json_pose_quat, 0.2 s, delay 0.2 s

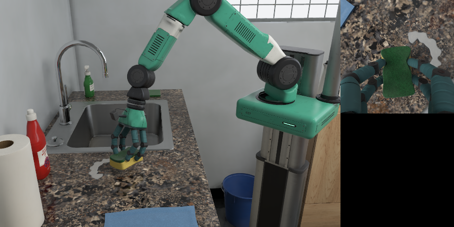R 570 -253 972, 35 4 -93, -1 -100 -4, 41, tips 19 -29 147, 18 28 147, -18 32 147, -18 -31 147. Camera 1153 463 1489, -69 -62 -38, -67 74 0
{"arm": {"position": [0.570, -0.253, 0.972], "rotation": [0.021, -0.984, 0.009, -0.179], "gripper": 0.041, "thumb": [0.019, -0.029, 0.147], "index": [0.018, 0.028, 0.147], "middle": [-0.018, 0.032, 0.147], "ring": [-0.018, -0.031, 0.147]}}

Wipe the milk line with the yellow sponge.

{"arm": {"position": [0.632, -0.277, 0.961], "rotation": [-0.007, -0.981, 0.086, -0.173], "gripper": 0.026, "thumb": [0.019, -0.026, 0.146], "index": [0.018, 0.024, 0.146], "middle": [-0.018, 0.025, 0.146], "ring": [-0.018, -0.025, 0.146]}}
